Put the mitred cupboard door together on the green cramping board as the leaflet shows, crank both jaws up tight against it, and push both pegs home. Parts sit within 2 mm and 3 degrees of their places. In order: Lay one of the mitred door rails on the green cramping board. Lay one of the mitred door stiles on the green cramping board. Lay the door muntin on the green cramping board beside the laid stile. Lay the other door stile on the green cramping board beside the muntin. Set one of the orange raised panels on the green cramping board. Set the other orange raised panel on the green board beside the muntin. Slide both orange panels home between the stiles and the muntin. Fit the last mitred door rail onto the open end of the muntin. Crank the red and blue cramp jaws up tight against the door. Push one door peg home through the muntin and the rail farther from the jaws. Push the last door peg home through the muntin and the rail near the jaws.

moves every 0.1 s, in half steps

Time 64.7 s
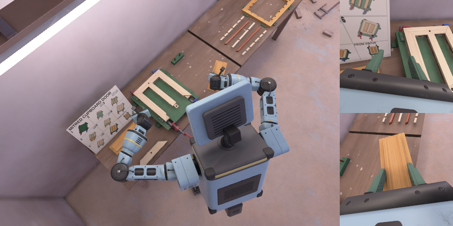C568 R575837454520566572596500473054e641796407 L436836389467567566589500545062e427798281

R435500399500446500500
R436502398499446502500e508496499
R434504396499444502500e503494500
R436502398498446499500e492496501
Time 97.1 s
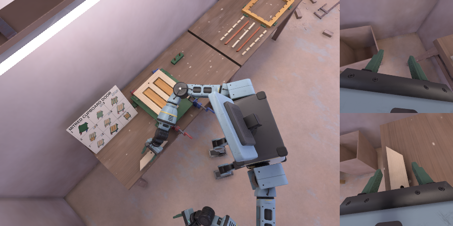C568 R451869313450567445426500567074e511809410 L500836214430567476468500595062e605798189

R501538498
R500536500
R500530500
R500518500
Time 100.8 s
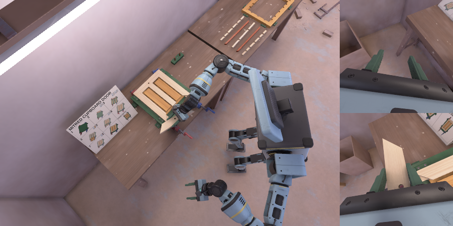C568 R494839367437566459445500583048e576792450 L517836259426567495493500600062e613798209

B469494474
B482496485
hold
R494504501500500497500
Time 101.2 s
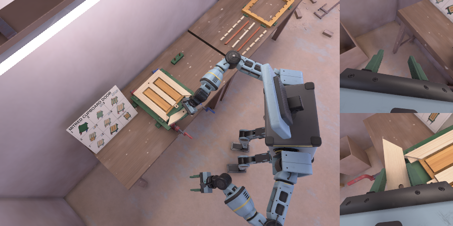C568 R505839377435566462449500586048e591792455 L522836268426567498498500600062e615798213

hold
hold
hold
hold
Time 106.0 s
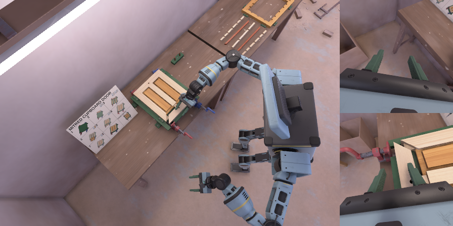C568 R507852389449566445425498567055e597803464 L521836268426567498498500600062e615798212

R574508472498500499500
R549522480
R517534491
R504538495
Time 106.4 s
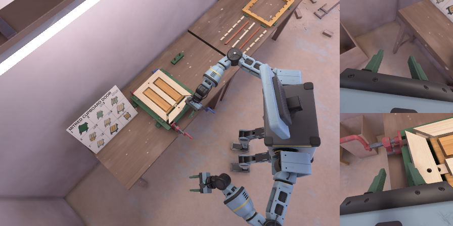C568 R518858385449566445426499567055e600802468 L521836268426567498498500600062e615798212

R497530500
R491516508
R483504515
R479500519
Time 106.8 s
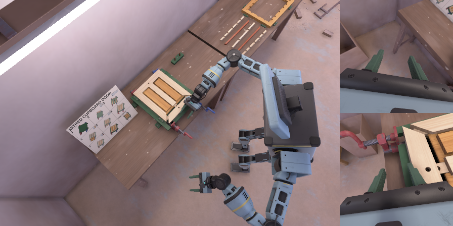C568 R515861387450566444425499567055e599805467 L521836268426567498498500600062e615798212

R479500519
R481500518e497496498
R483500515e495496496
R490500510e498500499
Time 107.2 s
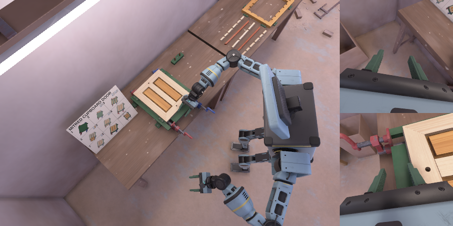C568 R511861390450566444425500567054e599805467 L521836268426567498498500600062e615799212

Re501502498
hold
hold
hold
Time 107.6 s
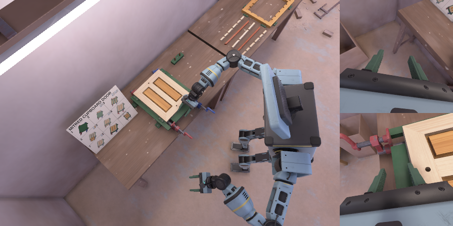C568 R511861390450566444425499567054e599805466 L521836268426567498498500600062e615798212

R504484495
R510464490
R510434490
R507418495
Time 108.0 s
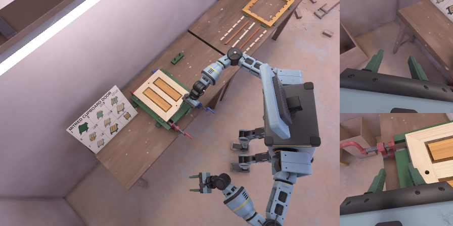C568 R513850389449566444426499567055e599801468 L521836268426567498498500600062e615798212

R501424498
R500450500
R498472499
hold
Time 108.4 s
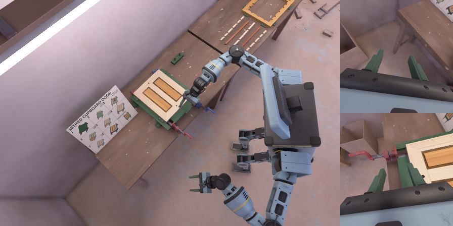C568 R513841389450566444426499567055e600796469 L521836268426567498498500600062e615798212

hold
hold
B498501496
B491503485
B482507469
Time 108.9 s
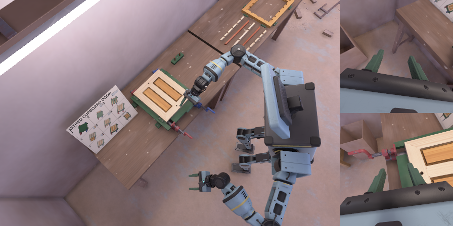C568 R515841391449566445427500568055e603796469 L520837270426567500500500600062e614798213

B472511453
B466514442
B462515434
B460516432
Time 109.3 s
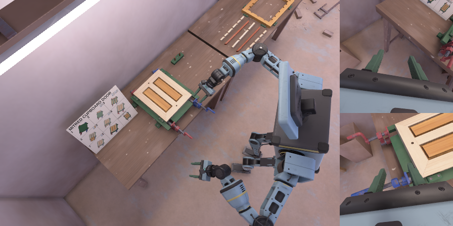C568 R541841411439566456441499581055e637796471 L523836291427567514519500598062e604798217

B462515435
B466514440
B472511451
B480508465
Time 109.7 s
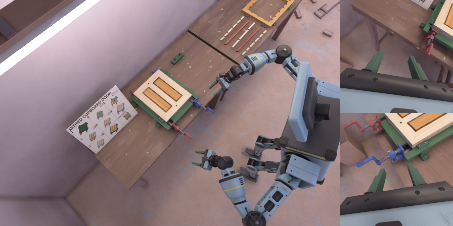C568 R566841424432566467456499590055e674796467 L529836309431567526535500594062e595798222

B489504481
hold
hold
hold
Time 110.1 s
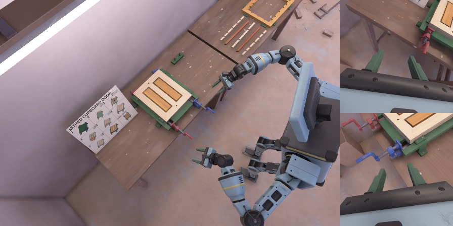C568 R569841426432566468457499590055e680796465 L529836311431567527537500593062e594798223

hold
hold
hold
hold
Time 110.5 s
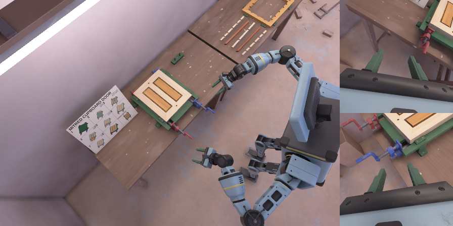C568 R569841425432566468457499590055e680796465 L529836311431567527537500593062e594798223

R496500489500512500480 L496502525500508500473
R494498475500524500500 L491502549502514501500
R493498467500530500500e480486489 L487504564502518501500
R493498464500534500500 L485506573502522501500
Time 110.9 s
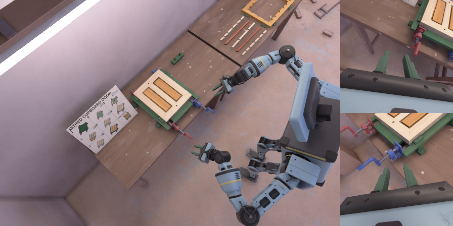C568 R568841421428566479471499596035e678792464 L528837320434566534545500589035e589799228

R492498463500538500500 L483506582500526503500
R488496454500546503500 L482506593502528504500
R487496446500552503500 L482508596503528502500e464502558
R488494444500556503500 L488514570502522501500e475502544
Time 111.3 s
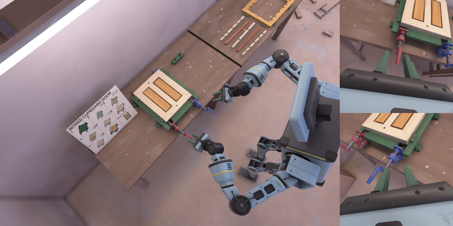C568 R566840409425566507509499600035e667795457 L524839342442565549564500577035e581801240

R491494444499556502500 L493514538502512501500
R495496442499556502500 L499512514502506501500
R495494442500556503500e420498405
R495496445502554501500 L500500500500500500500
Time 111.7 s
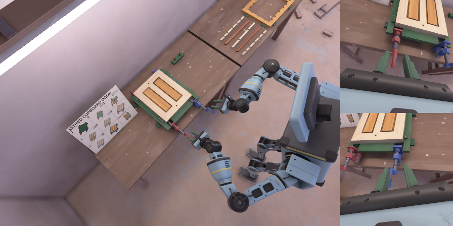C568 R564839397433564537549500587035e650796440 L523841345443564552567500574035e580802244

R496498451500550500500
R499506466500534500500
R501512480500518500500
R502510494500508500500
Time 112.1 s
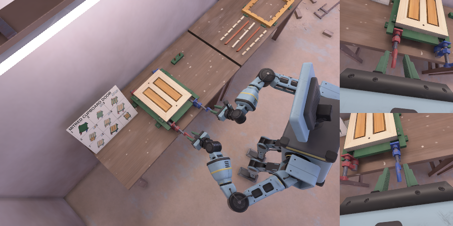C568 R564840390443565551567500574035e641797425 L523841345443564551567500574035e580801244

hold
R499500502
hold
R499504502 L499504502
R493518505 L493518505
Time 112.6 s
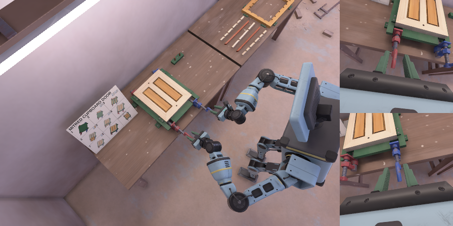C568 R564841390443565551567500574035e641798424 L523841345443564552567500574035e580802244

R490532510 L490532510
R488538508 L487540510499498502500
R491538508 L488538508
R492532507 L492534507
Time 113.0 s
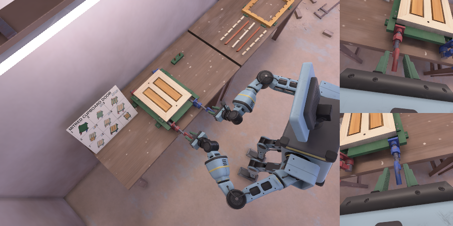C568 R561849392443565551567500574035e641802424 L520850347443564551566501575035e579805247

R496526505 L496526505
R499516502 L498516503
hold
hold
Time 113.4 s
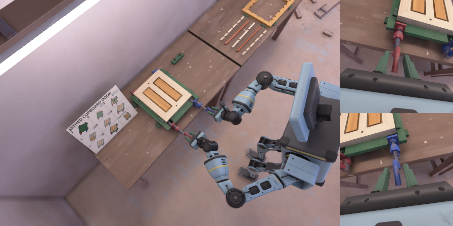C568 R561852393443565551567500574035e641804423 L520853348442564551566501575035e578807248

R500500500500500500476 L500498500500500500476
hold
hold
hold
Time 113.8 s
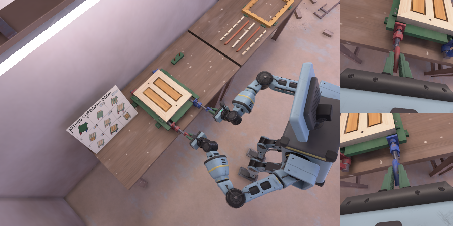C568 R561852393443565551567500574013e641804423 L520852348443564551567501575013e578807248

hold
hold
R508502509 L508502509
R518506522 L518506522
R528518532500500500500 L529518534e493508522
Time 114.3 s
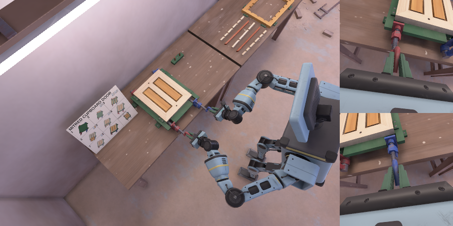C568 R563853395443564551567500574013e642804426 L522853350442564551567501575013e578807249

R533532539 L533532539
R528552535500500500500 L529554534
R520570526 L520572526
R504584508e502540494 L504586508
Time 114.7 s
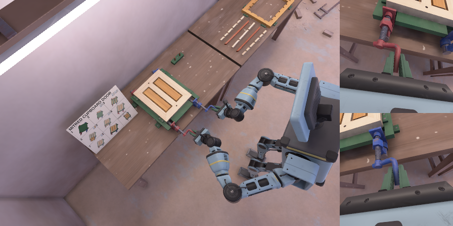C568 R568865402442564551566501575013e647809433 L527865357442564551566501575013e577813255

R487586490e491542470 L487588490e505532507
R470570471e478532447 L471574469
R458552456e469514427 L458554456
R448522446e468502421 L450526444
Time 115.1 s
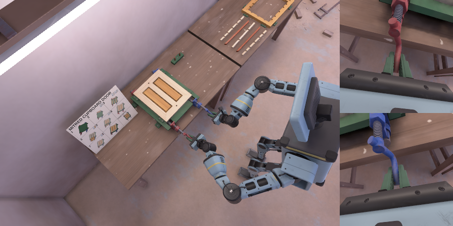C568 R562878395443564551567500574013e643815422 L521878350443564551567501574013e578818254

R445492443 L445494441
R450456450 L448460446
R463430460 L460432458
R481414479 L479414478
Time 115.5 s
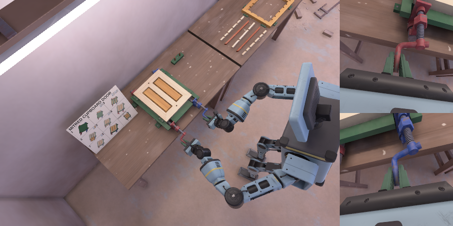C568 R552868386443565551567500574013e638813409 L511869340443565551567501574013e579812249

R498412499 L497408500e498456486
R517418521 L518414522e494464501
R533428536 L533428539e494474508
R544456551 L543456552
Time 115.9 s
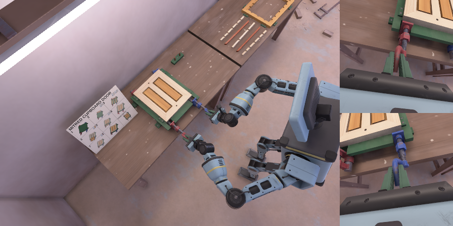C568 R556854390443565551567501574013e639803418 L515855345443565550567501574013e578804248

R550484556 L546486557
R550520556 L548520559
R543554549e527518550 L543554552
R528580535e517532527 L528580535
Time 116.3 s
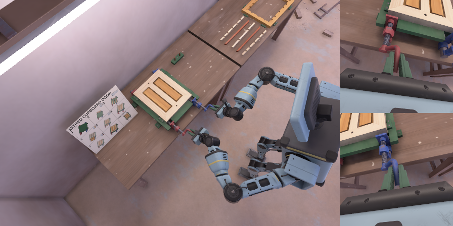C568 R566859402442564551566501575013e645803431 L525859357442564551566501575013e576808255

R512592517 L510592516
R489590494 L489590491
R473580473 L473580473e507526498
R458554456 L460558458e507508488
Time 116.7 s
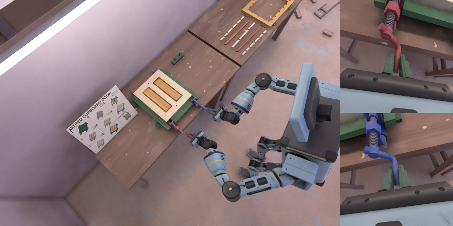C568 R563876399442564551567501575013e644813427 L522876354442564551567501574013e577816257

R450530447 L453534447e505496481
R447496445 L448502443
R452466448 L448470443
R461434459 L457436455
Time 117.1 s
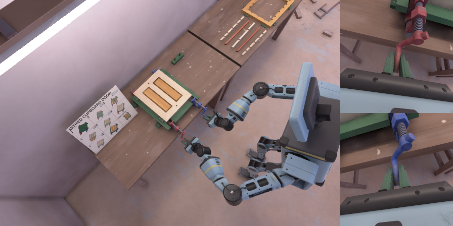C568 R554875390443565551567501574013e639815411 L513876345443564551567501574013e577813253

R476416476 L473416473
R497408498 L495408496e500452484
R515412517 L512412517e498456493
R531432535 L531430538
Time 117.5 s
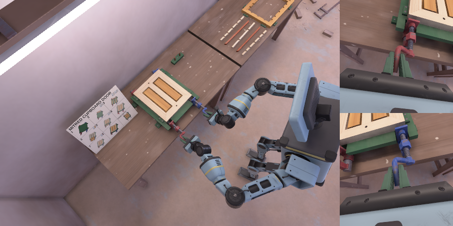C568 R553856390443565551567500574013e638806413 L511857344443565550567501574013e577803249

R541450548 L544450551
R548482556e528478574 L552484560
R551514558e530494565 L551516561
R544550553 L544552553
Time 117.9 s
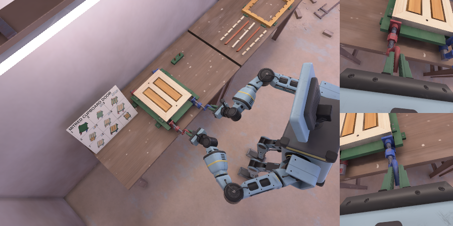C568 R562854400442564551567501575013e643801428 L521854355442564551567501575013e575803254

R532576541 L533576539
R512592517 L512594517
R493592497 L493592497e503542512
R474578474 L474580474e506528499
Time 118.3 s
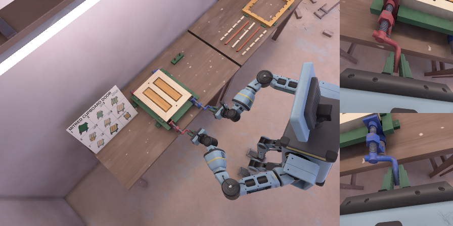C568 R564870404442564551566501575013e646811430 L523870359442564551566501575013e575813260

R460562460 L461564459e507518491
R452534448 L452536448e507502482
R447504445 L448506443e504484475
R450468447 L450472444
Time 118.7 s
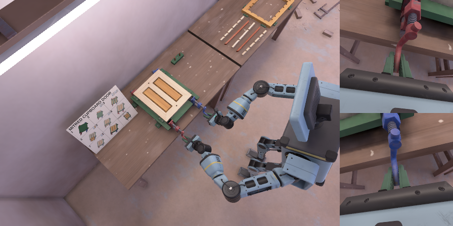C568 R554877393443564551567500574013e640817415 L513878348443564551567501574013e576813257

R458438456 L456440452
R476418473 L473418473
R493412492 L492408494
R513414516 L513412516e498458493
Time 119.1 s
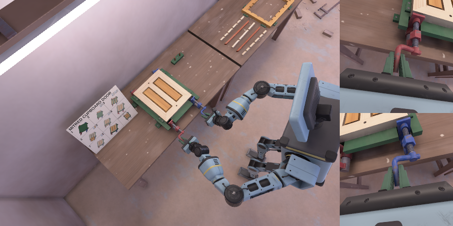C568 R549863388443565551567500574013e637809410 L508863343443565551567501574013e577804251

R528426532 L528426532
R541450548 L541448548
R550476556e528474577 L548474559
R552512560 L551512561
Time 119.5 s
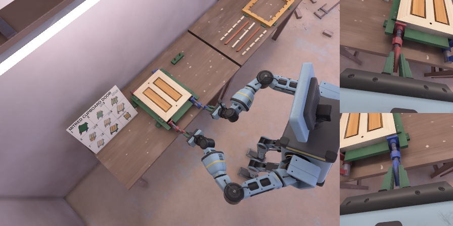C568 R558852399442564551567501574013e641802424 L517852353442564550566501575013e575800254

R546546555 L548544556
R533576539 L533574539e494538533
R517590521 L515588520e497542526
R496594499 L494594498e503542512
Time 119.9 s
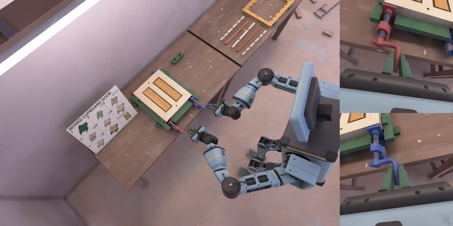C568 R564864406442564551566501575013e646808432 L523865361442564551566501575013e574808261

R478586480 L479588478
R463562463 L464564461
R453540450 L453544450
R448508446 L448512443
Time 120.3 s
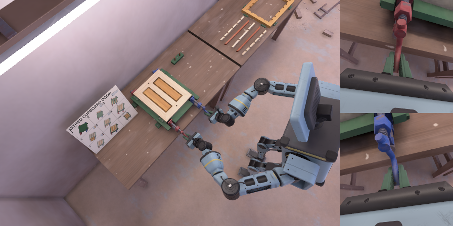C568 R557878399443564551567501574013e642817420 L516878354442564551567501574013e575813260

R448476446 L448482443e502466476
R458442456 L455446454
R472422470 L469424468
R492412491 L490412490
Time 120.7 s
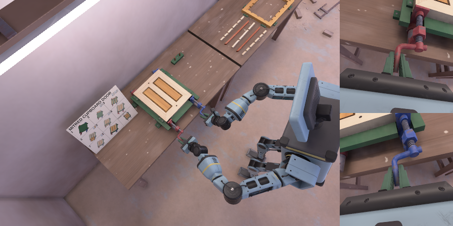C568 R548866390443565551567500574013e638813408 L507866344443565551567501574013e575804255

R510412510 L508412512
R528426530 L528424532e496466505
R539444544 L541444548
R549474554e525474574 L549476560
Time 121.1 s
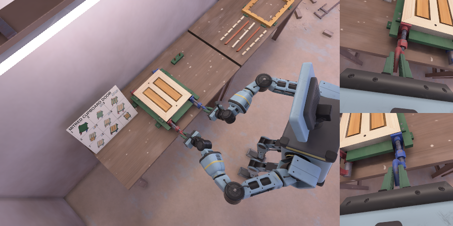C568 R552853395443565551567501574013e640804420 L511853349443565550567501575013e575797255

R551504558 L553508562
R544542553 L548546556
R535570543 L536570544
R517588524 L518586522e496544527
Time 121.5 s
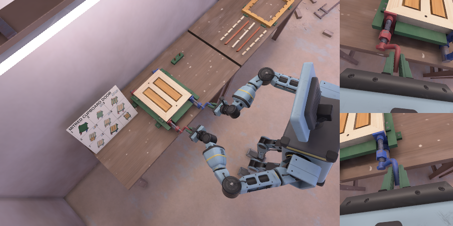C568 R562861407442564551567501575013e646806432 L521862362442564551566501575013e573803262

R499594504 L500594503e501542518
R479586481 L479586481
R466568465 L466570465
R465544464 L463544460
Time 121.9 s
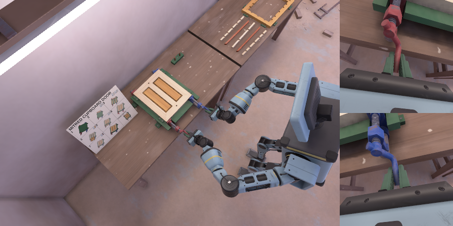C568 R557877402442564551567501574013e644816424 L516877357442564551567501574013e574811264

R471520469 L469520465
R484508482 L482506478
R493502492
R497502498 L497500495
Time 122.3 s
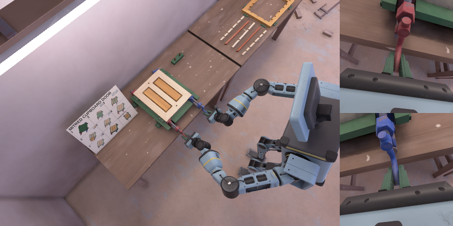C568 R554878399443564551567501574013e642818418 L514879354443564551567501574013e574811262

hold
hold
R486496486 L484496482
R472490470 L469488468
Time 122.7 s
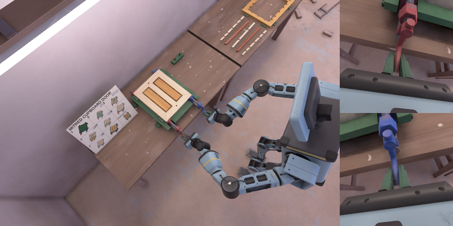C568 R554878398443564551567501574013e641818417 L513878353443564551567501574013e574811262

R463468460 L461468459e498464483
R463446460 L463448460
R474426474 L474426472
R490418490 L489418488
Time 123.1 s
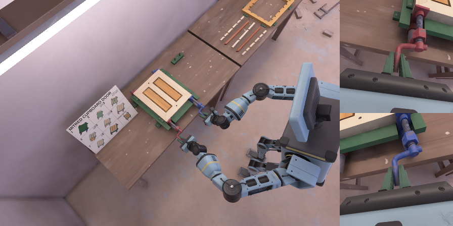C568 R546866391443565551567501574013e638814408 L505867345443565551567501574013e574802258

R508418509 L507420511e501456493
R521428525 L520426526
R531448535e512462558 L533446539
R534466540 L536468544
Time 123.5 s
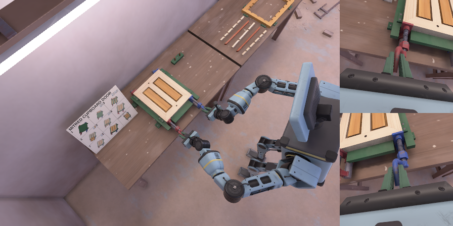C568 R551853396443565551567501574013e639805418 L510853351443565550567501575013e574795257

R536486542 L538490546
R534504540 L538506543
R529518534 L531520538
R524524527 L525524530e495510519
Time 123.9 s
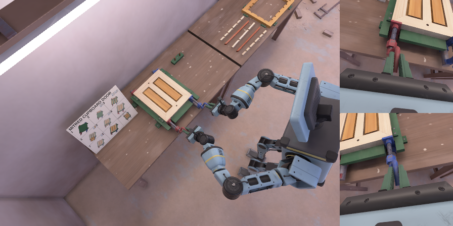C568 R557853403442564550566502575013e643803428 L515853358442564550566501575013e573796261

R515522517 L516522518
L515518517500502497500
R510514516
hold
